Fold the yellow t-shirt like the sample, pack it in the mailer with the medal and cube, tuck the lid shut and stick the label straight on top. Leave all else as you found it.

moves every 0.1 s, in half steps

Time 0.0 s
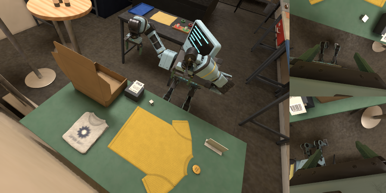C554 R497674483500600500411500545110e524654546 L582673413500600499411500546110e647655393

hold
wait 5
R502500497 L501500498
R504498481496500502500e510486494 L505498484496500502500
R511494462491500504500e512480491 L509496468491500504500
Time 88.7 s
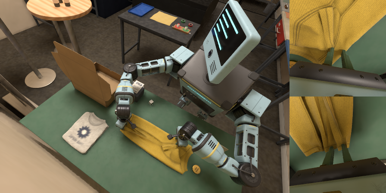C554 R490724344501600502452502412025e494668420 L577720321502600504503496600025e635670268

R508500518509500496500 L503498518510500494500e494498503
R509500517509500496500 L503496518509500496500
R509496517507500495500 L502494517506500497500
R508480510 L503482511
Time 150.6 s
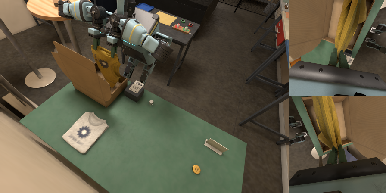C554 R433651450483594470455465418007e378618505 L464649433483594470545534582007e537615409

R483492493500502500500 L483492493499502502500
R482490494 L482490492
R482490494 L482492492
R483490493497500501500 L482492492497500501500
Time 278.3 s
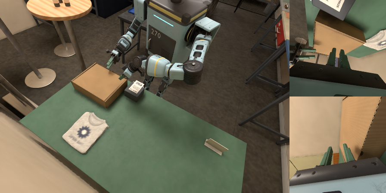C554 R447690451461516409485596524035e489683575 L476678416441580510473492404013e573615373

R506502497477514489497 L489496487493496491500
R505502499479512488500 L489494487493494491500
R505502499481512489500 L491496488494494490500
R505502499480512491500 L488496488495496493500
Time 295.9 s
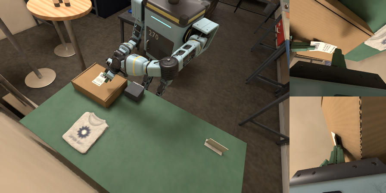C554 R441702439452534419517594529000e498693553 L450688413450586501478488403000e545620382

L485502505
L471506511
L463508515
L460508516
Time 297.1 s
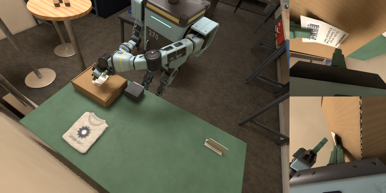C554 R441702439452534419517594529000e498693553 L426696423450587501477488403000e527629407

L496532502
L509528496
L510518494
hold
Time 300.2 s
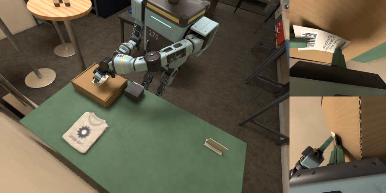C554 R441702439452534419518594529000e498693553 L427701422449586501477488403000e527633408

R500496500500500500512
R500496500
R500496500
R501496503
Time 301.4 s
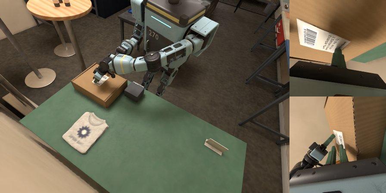C554 R446697447452534419517594529012e502691561 L427702422449586501477488403000e527633408

R519482532
R516480528
R514482524
R508490514e500494516
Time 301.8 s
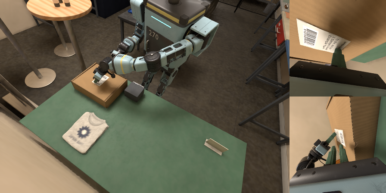C554 R450693453452534419517594530012e505689567 L427702422449586501477488403000e527633408

hold
hold
hold
R498498496506494506503 L498486499500500500514
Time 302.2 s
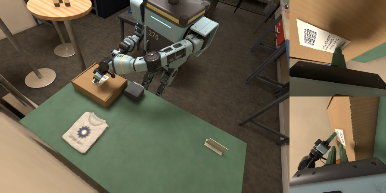C554 R450693454452534419517594529012e504689568 L427702422449586501477488403000e527633408

R495496493512488512505 L500468500500500500510
R493494491515486514500 L507456495
R493496491518486513500 L521458492501500498505
R494496490517486515500 L533462487
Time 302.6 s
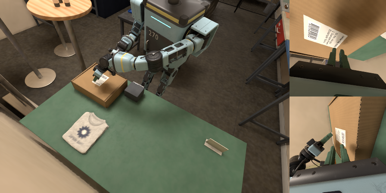C554 R449692452456538419507592539017e494687569 L428695422449586501477488403013e529628402

R494496490517484515505 L540464487500500500509
R493496489519484516500 L545468487
R491496488520482517503 L548468486500500500508
R491498488520482517500 L551472484501500498500
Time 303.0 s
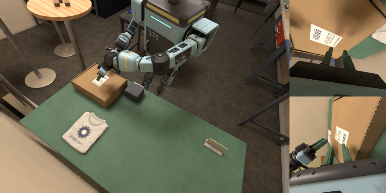C554 R448691449462545419489584552025e481683567 L438686419449586501478487403034e536621391

R491498488519482516504e439474490 L551472484501500498507
R492498486520482517500e439472485 L553472485
R490498485520482517503 L556474484501500498509
R490498482522482518500 L560474484
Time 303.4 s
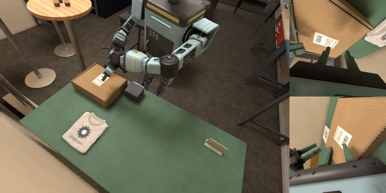C554 R446690446466552422471573561032e468678564 L450679415449586501478488403050e546616381

R488500481522480518503 L564476486500500500508
R487500479522480518500 L564478486500500500500
R487502479521480519500 L564480486501500498511
R487502479521480519500 L564482489
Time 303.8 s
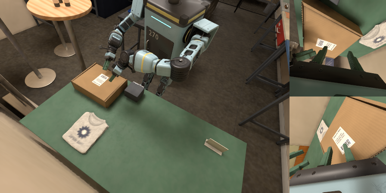C554 R443690442470560426452557566035e459673557 L464674412449586501478488403069e558612373

R485504478522482518500 L564484489500500500511e553480473
R485504475522482518500 L568486491
R486506473522480518500 L569488494501500498511
R486506473520480517500 L566492495
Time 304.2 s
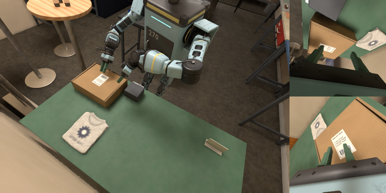C554 R440691436471568433436538566035e452669549 L479671410449586501478488403091e570609367

R481508473520482517500 L564492493501500498512
R482510471522482518500 L563496495
R483510469519482518500 L563496495500500500508
R482510471518482517500 L562498497
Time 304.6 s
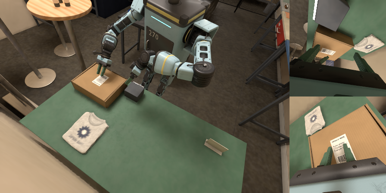C554 R436693430471574439423519560035e448666539 L493670408450586501478488403110e582609364

R484510472519484516500 L561498499e556494491
R484512472519486516500 L557498498
R482514471517486515500 L553498496
R483518474513488510500 L550500497
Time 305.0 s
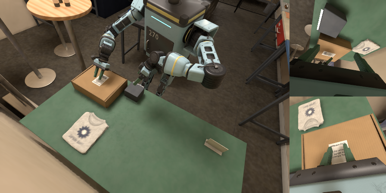C554 R432696424469578446415502552035e446663529 L506669408449586501478488403110e595608362

R487522479508492507500 L550500497
R494526490502500501500e502502492 L548502498
R501526503496504495500e505508507 L543502497
R501518505495504497500e505508512 L526500499
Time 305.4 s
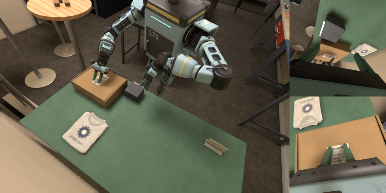C554 R431701421469579448413499550035e446664527 L515670407449586501478488403110e606609362

hold
R500500500
hold
hold
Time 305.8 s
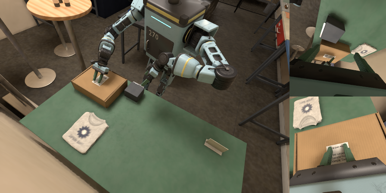C554 R431702421469579447414500551035e447664527 L517669407450586501478488403110e607609363

R500504500
R500508500
R500510500
R500510500
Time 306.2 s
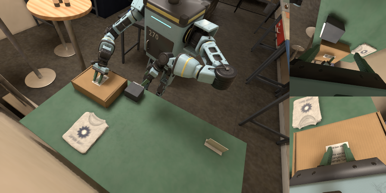C554 R431703421469579447414500551035e447664527 L517669407450586501478488403110e607609363

R502512501
R500514500
hold
hold
hold
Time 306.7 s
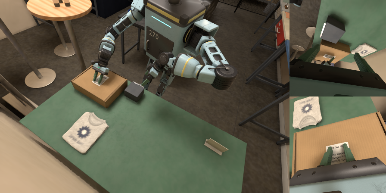C554 R431703421468578446414501551035e447665528 L517670407450586501478488403110e607609363

hold
R500512500
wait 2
R501500503
R505498507
R510494518
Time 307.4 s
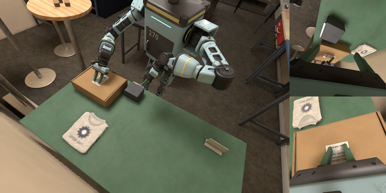C554 R431703422469579447414501551035e447665528 L517670407450586501478488403110e607609362

R516492528
R519496532
R520504530
R514510520
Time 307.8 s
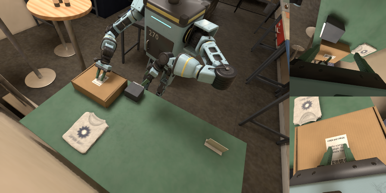C554 R435702428469579447414500551035e447665534 L517669407450586501478488403110e607609363

R506510510
R502508504
hold
L500502500
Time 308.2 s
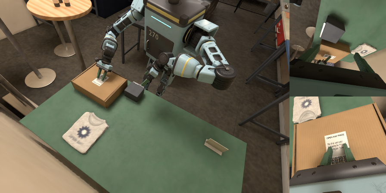C554 R436703429468578446414500551035e447666535 L517669407450586501478488403110e607609363

hold
hold
R500506500
R500510500
hold
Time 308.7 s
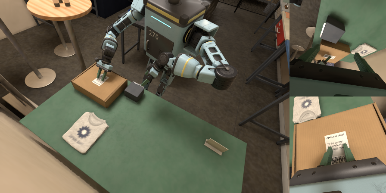C554 R436703429468578446414501551035e447666536 L517669407450586501478488403110e607609363

hold
R502512501
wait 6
R501500503
R505498507
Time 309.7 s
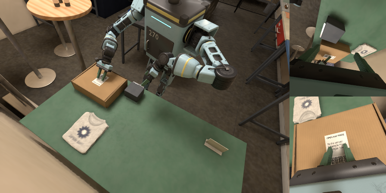C554 R436703430468578446414501551035e447666536 L517670407450586501478488403110e607609362

R510494518
R516490528
R519496532
R518506529
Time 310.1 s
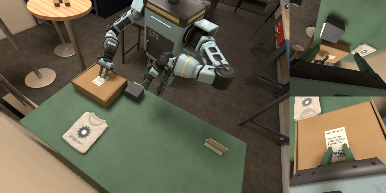C554 R439702435469578447414500551035e447666540 L517669407449586501478488403110e607609363

R511510520
R506512510
hold
R502504501
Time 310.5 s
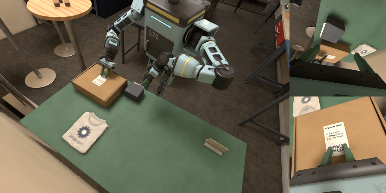C554 R441704438468578446414500551035e448666543 L517669407450586501478488403110e607609363

hold
hold
R502506501
R502508501
R502510501
hold
R502512501
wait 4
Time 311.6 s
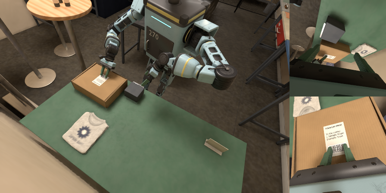C554 R441704438468578446414500551035e448666544 L517670407450586501478488403110e607609363

hold
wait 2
R501486503503500499514
R503470506504500498525
R504452509
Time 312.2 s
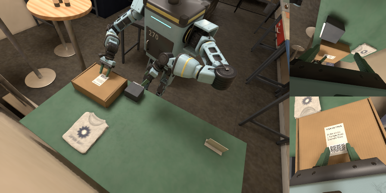C554 R441699439469579447414500551059e447665543 L517669407450586501478488403110e607609362

R509450517500500500524
R515448522
R517448526500500500516
R518448529
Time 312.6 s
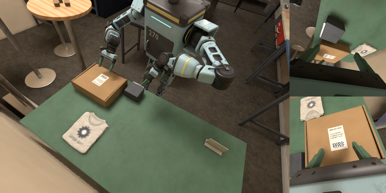C554 R444688444469579447414500551090e445662546 L517669407450586501478488403110e607609362

R517450531500500500511
R520454530
R518458529501500498509
R516460528
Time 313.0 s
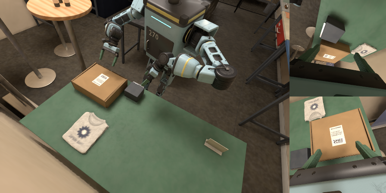C554 R448678450469579447414501551110e443658549 L517669407450586501478488403110e607609363

R516466523
R510480515e493486505
hold
hold
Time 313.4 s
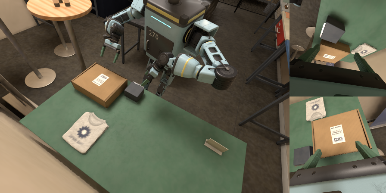C554 R450674453469579447414501551110e441655550 L517669407450586501478488403110e607609362

R501502498500500500500
hold
R500500500
hold
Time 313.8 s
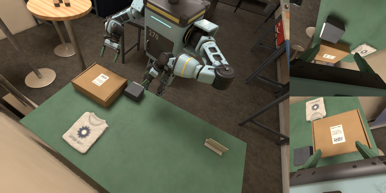C554 R450674453469579447414501551110e441656550 L517669407450586501478488403110e607609363

hold
hold
hold
hold
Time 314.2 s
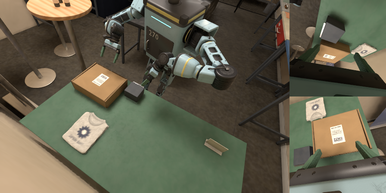C554 R450674453469579447414501551110e441656550 L517670407450586501478488403110e607609363

hold
hold
hold
hold
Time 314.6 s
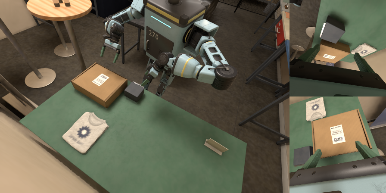C554 R450674453469579447414501551110e441656550 L517669407450586501478488403110e607609363

done
